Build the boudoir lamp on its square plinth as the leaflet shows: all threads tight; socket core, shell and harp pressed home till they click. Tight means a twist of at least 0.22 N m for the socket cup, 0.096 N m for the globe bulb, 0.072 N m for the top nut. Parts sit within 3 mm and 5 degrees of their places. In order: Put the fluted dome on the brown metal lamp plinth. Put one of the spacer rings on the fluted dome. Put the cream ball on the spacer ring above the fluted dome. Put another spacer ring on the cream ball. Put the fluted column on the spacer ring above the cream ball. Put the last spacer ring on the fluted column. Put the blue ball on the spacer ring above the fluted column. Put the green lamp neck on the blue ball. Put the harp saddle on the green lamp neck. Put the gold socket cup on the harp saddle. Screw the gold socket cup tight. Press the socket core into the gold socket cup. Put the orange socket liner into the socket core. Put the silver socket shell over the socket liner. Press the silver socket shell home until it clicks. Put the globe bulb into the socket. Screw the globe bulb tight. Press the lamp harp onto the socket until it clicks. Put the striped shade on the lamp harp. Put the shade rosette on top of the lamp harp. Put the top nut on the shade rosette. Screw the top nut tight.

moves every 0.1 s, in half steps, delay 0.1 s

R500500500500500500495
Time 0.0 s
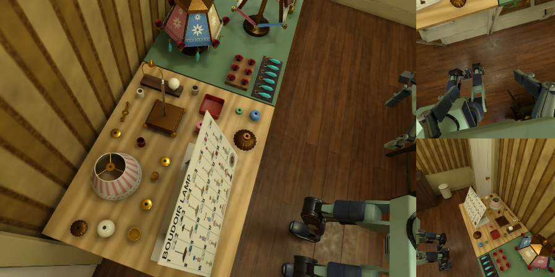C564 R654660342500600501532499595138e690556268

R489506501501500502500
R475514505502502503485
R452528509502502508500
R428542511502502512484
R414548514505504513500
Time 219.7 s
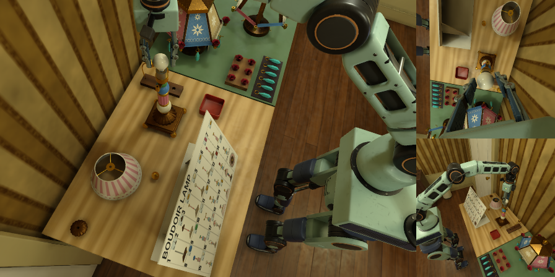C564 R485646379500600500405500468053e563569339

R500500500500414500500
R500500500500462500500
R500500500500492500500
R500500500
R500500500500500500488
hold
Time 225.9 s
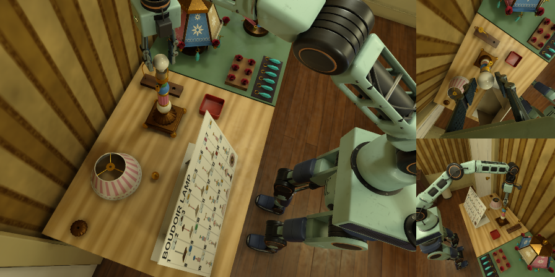C564 R485647379500600500578500563053e558571329

R501500502498392501500
R501500502500392500500
R499500498500390500500
R500500500500392500500
R500500500498392501500
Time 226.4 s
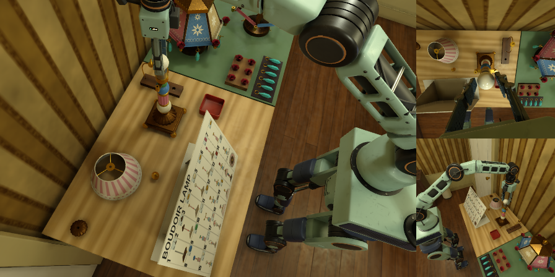C564 R485647379500600500485500599053e560569333

R500500500498394501500e503498510
R500500500500392500500
R500500500500390500500
R500500500500390500500
R500500500498392501500
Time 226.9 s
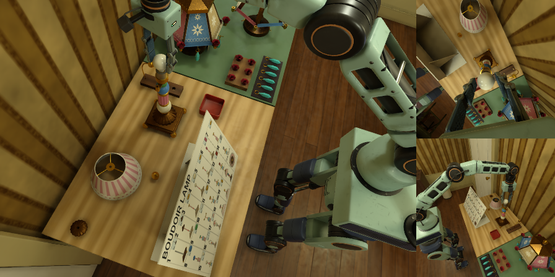C564 R485647379500600500412500547053e561569336

R500500500498392501500
R500500500500392500500
R500500500500390500500
R499500498500418500500
R500500500500462500500
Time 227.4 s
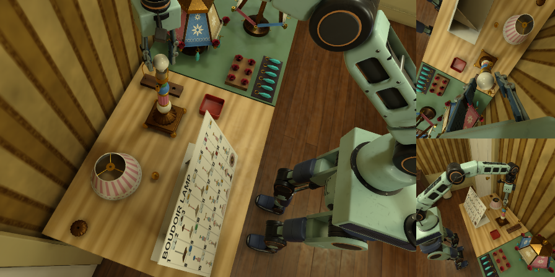C564 R485647379500600500419500441053e564569341

hold
hold
R500500500500500500488
hold
hold
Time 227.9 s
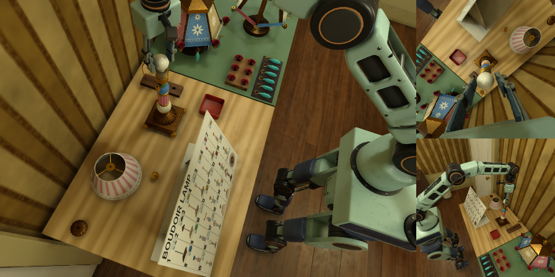C564 R485647379500600500425500434053e564568341

hold
R500500500500526500500
R500500500500570500500
R500500500500598500500
R500500500500608500500
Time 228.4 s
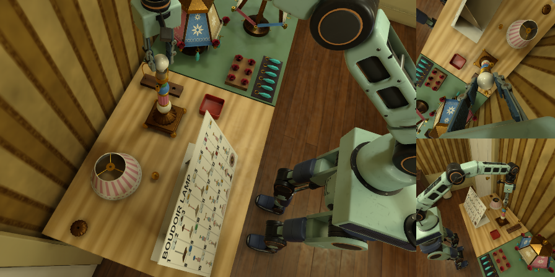C564 R485647379500600500407500463043e563568339

R500500500502608499500
R500500500502610499500e488502479
R500500500502610499500
R500500500500608500500
R500500500500610500500
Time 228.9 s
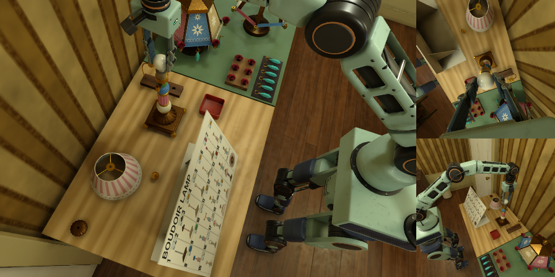C564 R485647379500600500421500561043e561569335

R500500500502610499500
R500500500501610497500
R502500499500610500500
R502500499500610500500
R502500499502608499500
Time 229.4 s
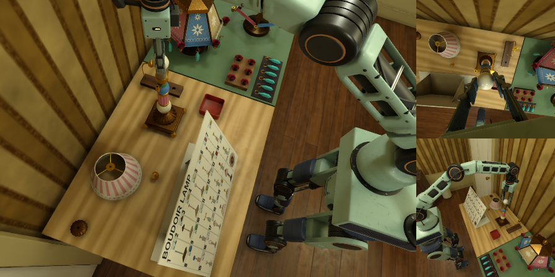C564 R485647379499600500512500599043e559570332

R502502499501608497500
R502502499500608500500e487508482
R501502497502610499500
R501502497501608497500
R501502497499608498500
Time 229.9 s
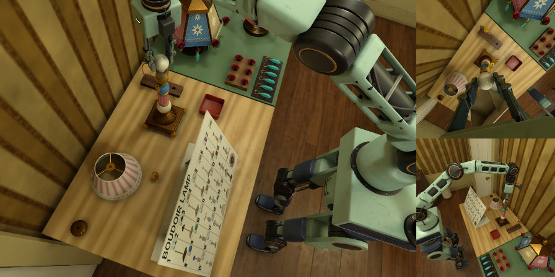C564 R485647379500600500591500540043e556572328

R501500497502610499500
R501500497502606499500
R499500498500610500500
R499500498499610498500
R499500498501606497500
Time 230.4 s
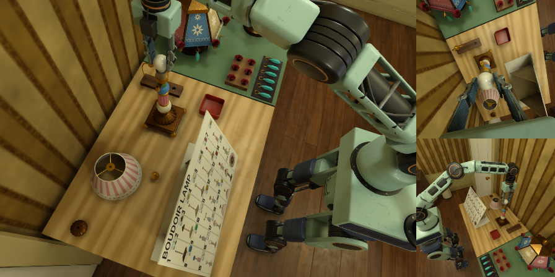C564 R485648379500600500581500441043e555574325

R499500498502606499500
R499500498500608500500
R499500498500608500500e490512487
R499500498502608499500
R499500498502582499500
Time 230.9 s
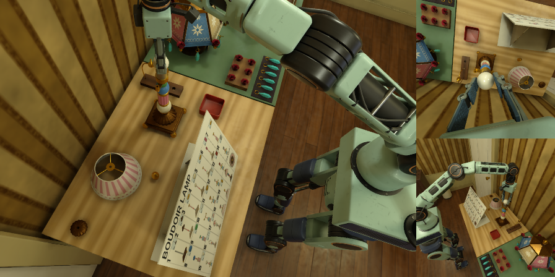C564 R485648379500600500491500400043e552576322

R499500498500542500500
hold
hold
R499500498500498500510
hold
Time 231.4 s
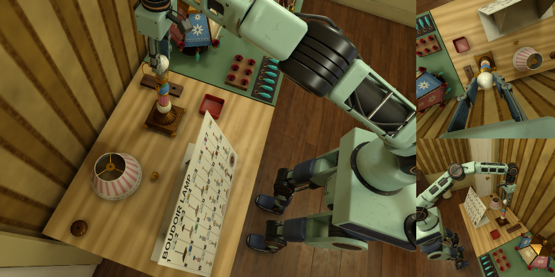C564 R485648379500600500463500407043e552577322

hold
R501500502
R502500503500494500500
R501500502500458500500
R500500500500420500500
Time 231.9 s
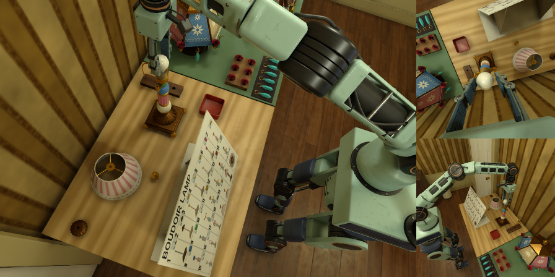C564 R485648379500600500470500405053e552576322

R498500501500404500500
R500500500500402500500
R501500502500402500500
R501500502498400501500
R500500500498402501500e503496505
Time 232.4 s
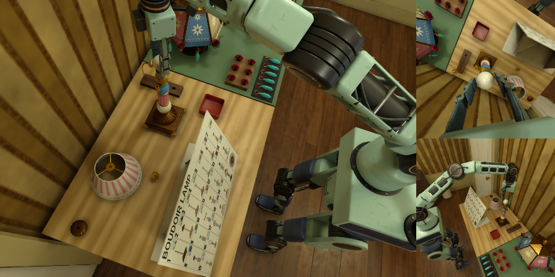C564 R485648379500600500556500417053e554574325

R500500500500402500500
R499502498500402500500
R500500500498402501500
R501500502498402501500
R500500500500402500500
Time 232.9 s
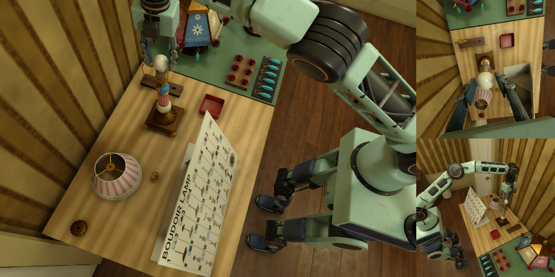C564 R485648379500600500599500488053e555573327

R500500500500402500500
R500500500500402500500
R501500502500402500500
R500500500498402501500
R500498500498402501500
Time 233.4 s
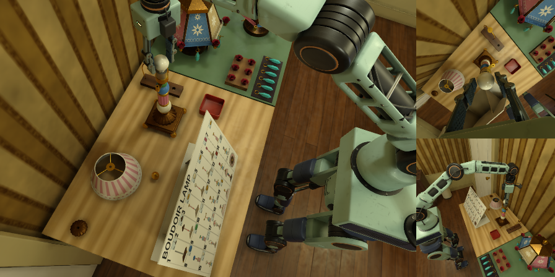C564 R485648379500600501568500573053e558571330

R500500500500408500500e503498505
R499500498500444500500
hold
R501500502500498500500
R501500502500500500488
